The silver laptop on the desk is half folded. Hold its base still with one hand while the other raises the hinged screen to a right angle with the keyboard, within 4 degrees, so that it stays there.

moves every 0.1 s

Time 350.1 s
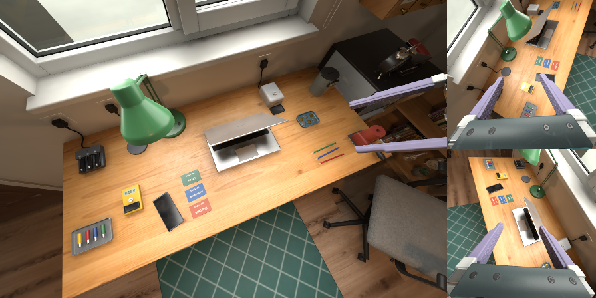C568 R567563285433573516506484598080e589508224 L410555240531575559576517437080e428495166

R500500500500500500460 L500500500500500500460
R497499502500501500460 L506502504501500500460
R493498505501502501460 L516505511501500499460
R488496508502504502460 L528509519502500499500
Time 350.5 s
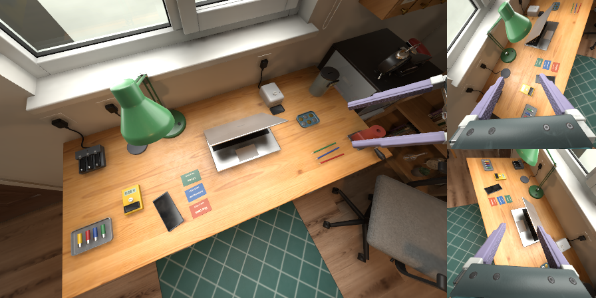C568 R565562286433572518508483598064e588509224 L414556243532574559576518437073e429496166

R484495510503505502460 L537511524503499498460
R482494512503506502460 L542513527504499498460
R481494512503507502460 L543513528504499498460
R481494512503507503460 L544512528504500498460
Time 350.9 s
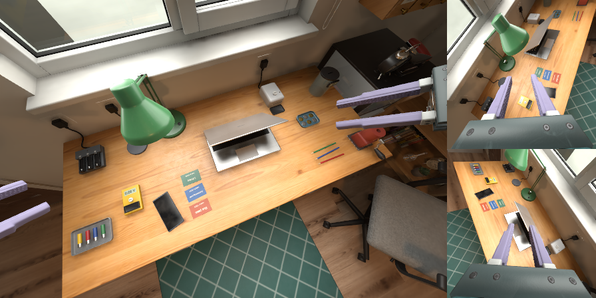C568 R559560290433570525516480597033e584511222 L428561252533571563577519439042e434502168

R481494512503506503500 L544512528504500498460
R482494512503506502500 L544511528504499499500
R482494512503507502500 L544511528503499499500
R482493512503507503500 L544511527503499499500
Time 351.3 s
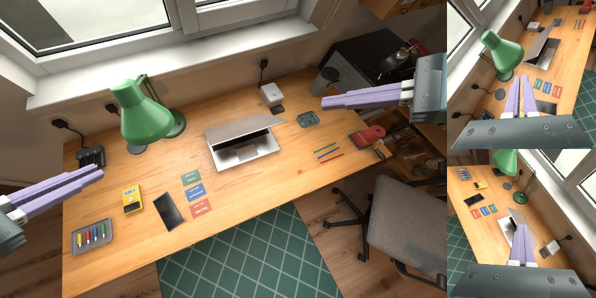C568 R551557296434566535526476594000e579513221 L448566265533567567578520441001e443509173

R481493512503506503500 L544511527503499498500
R481493512503506502500 L545510527503499498500
R481493512503506502500 L544510527503499499500
R482493512503506502500 L544510527503499499500
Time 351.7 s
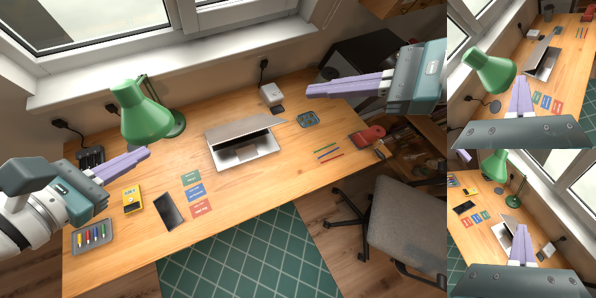C568 R544555300435563543534474590000e573515220 L464570275534563570579521443000e454515181

R482493512503506503500 L544509527503499499500
R484494510503506502500 L540507524502499499500
R486495508502505502500 L534506519
R491497506 L522504512501500500500
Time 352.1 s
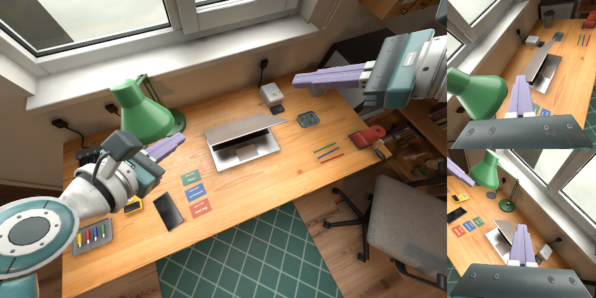C568 R537553304437559550542472586000e567516219 L480573285534561572580522444000e465518190

R496498503501501501500 L510502506
L502500501
hold
hold
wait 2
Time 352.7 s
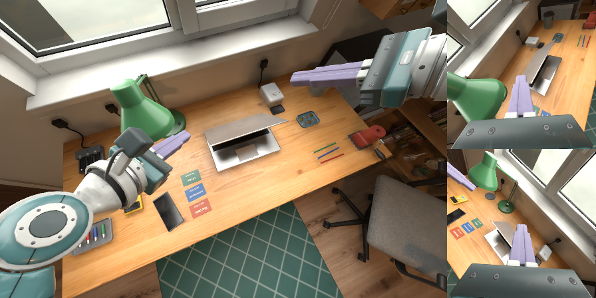C568 R536552305437558551543472586000e566516219 L482574286534560572580522444000e467518191

R500501500 L500501500
R500504500e499504500 L500504500e499504500
R500508500e498509500 L500508500e499508500
R500512500e499513500 L500512500e500513500
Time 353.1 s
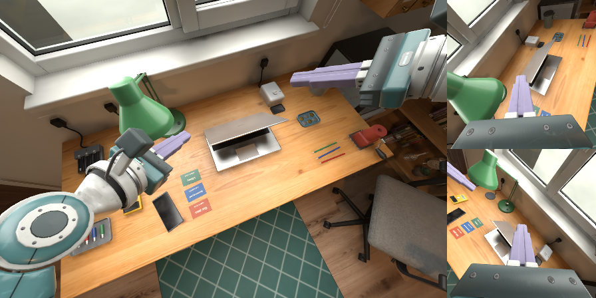C568 R536552305437558551543472586000e566516219 L482574286534560572580522444000e466518191

R500516500e500517500 L500516500e500517500
R500520500e500521500 L500520500e500521500
R500523500e500523500 L500523500e500523500
R500526500e500523500 L500527500e499523501
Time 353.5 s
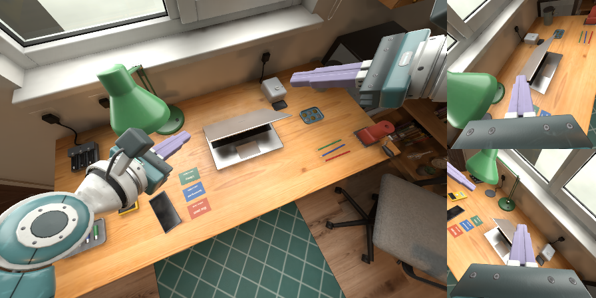C568 R536552305437558551543472586000e565515219 L482574286534560572580522444000e466517191

R500528500e500522500 L500529500e498523502
R500526500e500522500 L499525500e499522501
R500523500e500522500 L499522500e500522500
R500521500e500522500 L500521500e501522500
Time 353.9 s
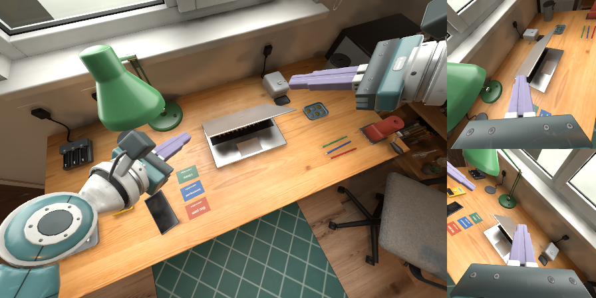C568 R536554305437558551543472586000e565516220 L482575286534560572580522444000e466518191

R500522500e500522500 L500523500e500522500
R500521500e500522500 L500522500e500522500
R500522500e500522500 L500522500e500522500
R500522500e500522500 L500521500e500522499
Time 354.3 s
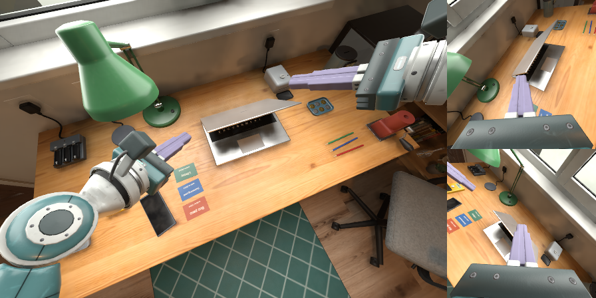C568 R537554305437558551543472586000e565515220 L482576286534560572580522444000e466517192

R500523500e500522500 L500522500e500522500
R500522500e500522500 L500522500e500522500
R500521500e500522500 L500522500e500522500
R500520500e500522500 L500521500e501522499
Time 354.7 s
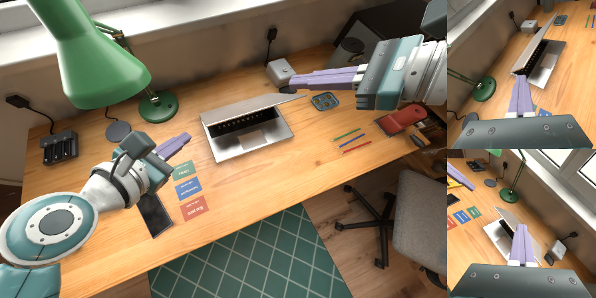C568 R536554305437558551543472586000e565515220 L482575286534560572580522444000e466517192

R500522500e500522500 L500522500e500522500
R500523500e500522500 L500522500e500522500
R500522500e500522500 L500522500e500522500
R500522500e500522500 L500522500e500522500
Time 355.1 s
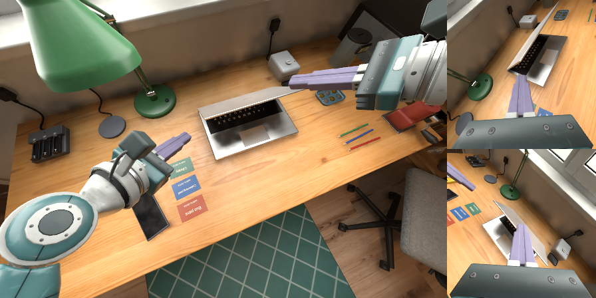C568 R536554305437558551543472586000e565515220 L482575286534560572580522444000e466517192

R500522500e500522500 L500522500e500522500
R500523500e500522500 L500523500e500522500
R500521500e500522500 L500522500e500522500
R500522500e500522500 L500522500e500522500
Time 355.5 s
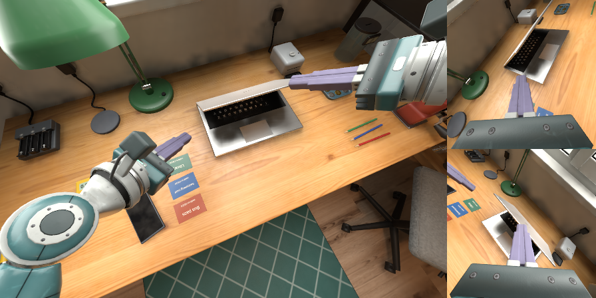C568 R536554305437558551543472586000e565516220 L482576286534560572580522444000e466518192

R500522500e500522500 L500521500e500522500
R500522500e500522500 L500522500e500522500
R500521500e500522500 L500521500e500522499
R500522500e500522500 L500522500e500522500
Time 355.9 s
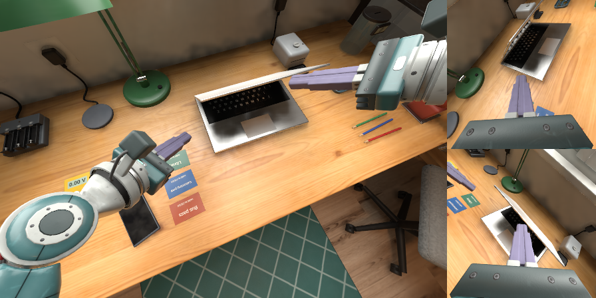C568 R536554305437558551543472586000e565516220 L482575286534560572580522444000e466518192

R500522500e500522500 L500522500e500522500
R500522500e500522500 L500522500e500522500
R500521500e500522500 L500521500e500522499
R500521500e500522500 L500522500e500522499
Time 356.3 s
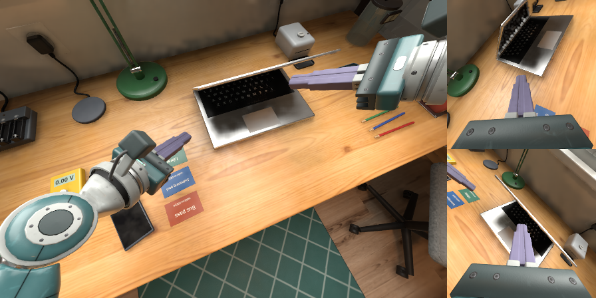C568 R536554305437558551543472586000e565515220 L482575286534560572580522444000e466517191

R500520500e500522500 L500521500e501522499
R500518500e500522500 L500518500e502522498
R500514500e501519500 L500513500e502519498
R500510500e501512500 L500509500e501512499
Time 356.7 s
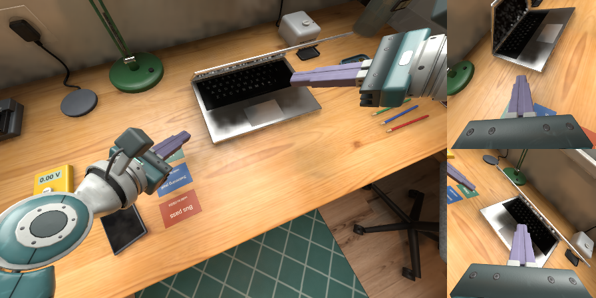C568 R536552305437558551543472586000e566515220 L482574286534560572580522444000e466517191

Re500506500 L500505500e500506500
R500502500
hold
hold
R499501502 L511501507
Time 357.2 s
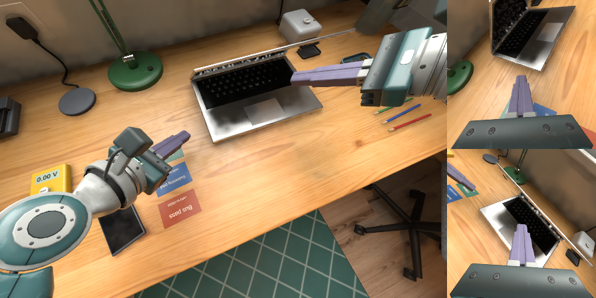C568 R536552305437558551543472586000e566516219 L482573286534560572580522444000e466518191

R498501504 L522502514
R498500507 L530502519
R498500508 L530504519
R497500509 L529507518
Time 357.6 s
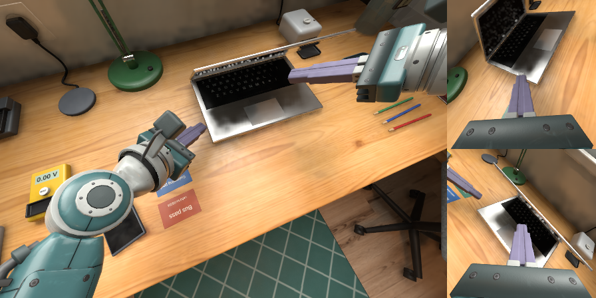C568 R536552307437558551543472586000e565517222 L492574293534560572580522444000e473518198

R497499511 L527511516
R496499511 L518515511
R496499511 L508517505
R496499510 L501515500
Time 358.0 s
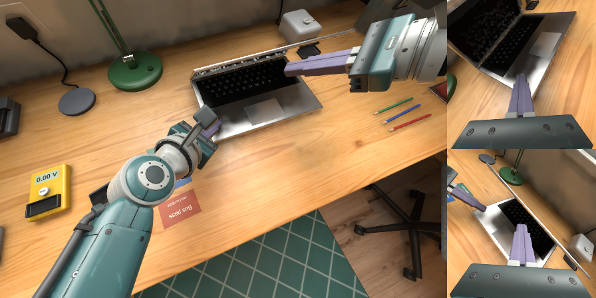C568 R534552311437558551543472586000e565517226 L500579297534560572580522444000e476517206

R496499510 L499511499
R497499510 L499507500
R496497511500501500500 L500506500
R496491514 L499507500
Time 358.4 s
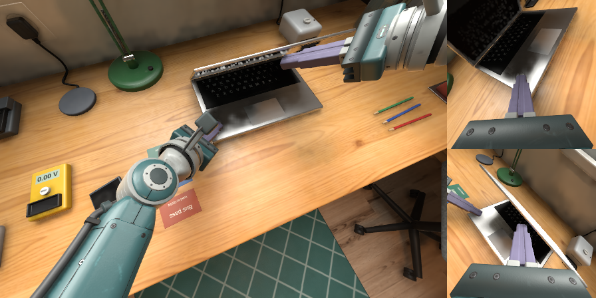C568 R533551316437558551543472586000e564518230 L500582297534560573580522444000e474517207

R495484517500502501500
R494479521500503501500
R492476526501504502500
R491477529502503502500
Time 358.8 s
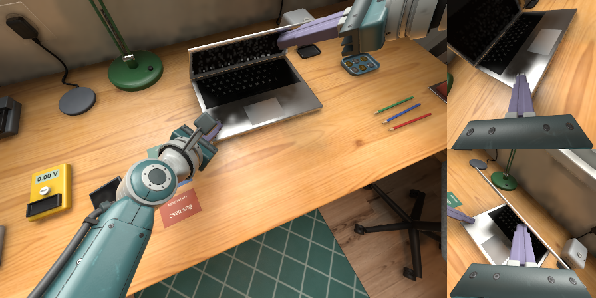C568 R530545322438558552546473585000e563518237 L500582298535559573580522444000e473517208

R491478530502503502500
R490480531502504502500
R490482532501504502500
R489486533501503502500
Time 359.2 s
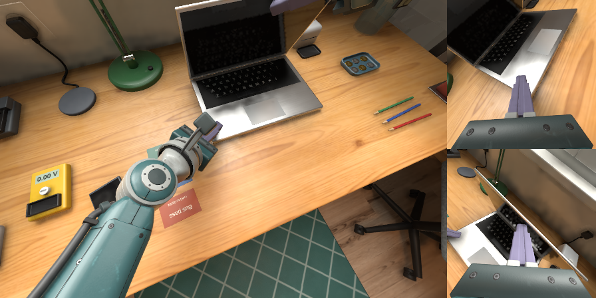C568 R526537335439556556551473582000e559517248 L500582297535559573580522444000e473517207

R489488534501503502500
R490491530502503502500
R491494526502503501500
R493496520501502501500
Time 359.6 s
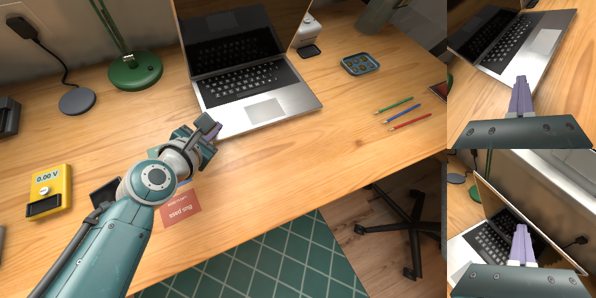C568 R521534347440554559554473580000e556513258 L500582297535559573580522444000e473517207

R495497515
R497498509501501501500
hold
hold
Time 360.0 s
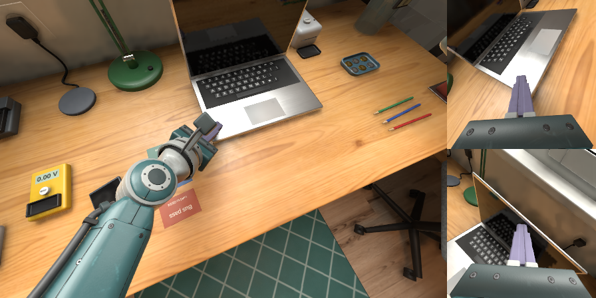C568 R520533351440553560555474579000e555512261 L500582297535559573580522444000e473517207

hold
R503500493
R505500485500500500540 L500505500
R508501477500500500540 L500496499499500501500
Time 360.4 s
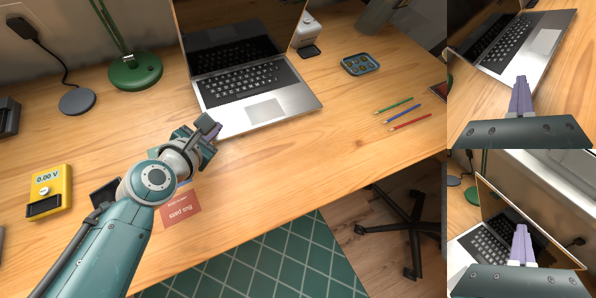C568 R521533348440553560556473579000e555513258 L500582297535559573580522444000e473517207

R510500473500500500540 L499484497499500501540
R511500469500500500540 L496470491500499501540e512500475
R511501469500500500540 L492464485500499501540e506500468
R510501469499499500540 L489463479500500500540e502500466
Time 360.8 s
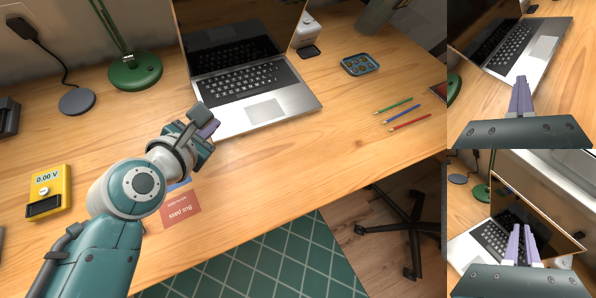C568 R525533336441553561556473578014e557517247 L499572294534560573580522444000e477517199

R510501470499499500540 L488464476500500500540e501499467
R509500474500500500540 L489470476500500500540
R506501480500500500540 L490477479500500500540
R504500489500500500539 L494486487500500500540
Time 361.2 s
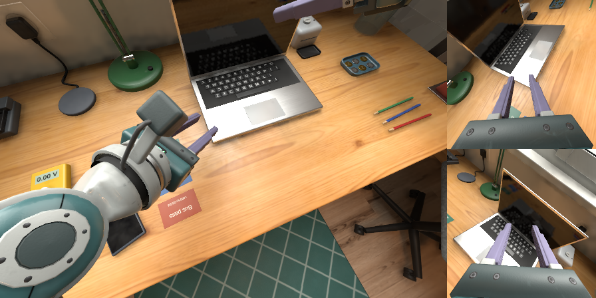C568 R529533326441553560556473579050e559518237 L494560285533560572580522444036e478516187

L498494495500500500540
L500499500500500500536
hold
hold
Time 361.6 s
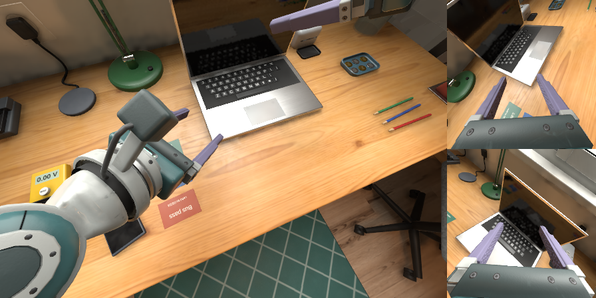C568 R529533325441553560556473579080e559518236 L494559284533561572580522444067e478516185

hold
hold
hold
hold
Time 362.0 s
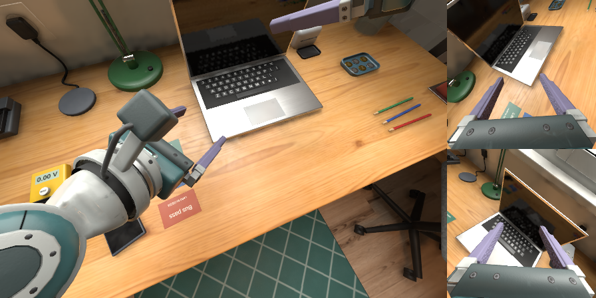C568 R529533325441553560556473579080e559518236 L494559284533561572580522444080e478516185

hold
hold
hold
hold
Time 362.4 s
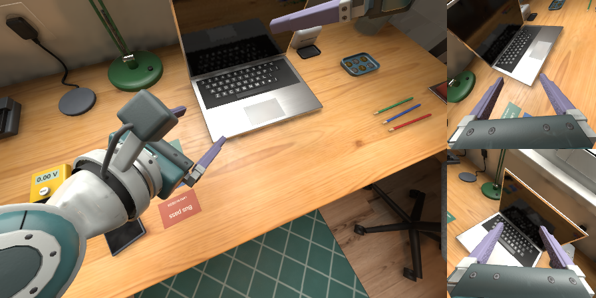C568 R529533325441553560556473579080e559518236 L494559284533561572580522444080e478516185

done
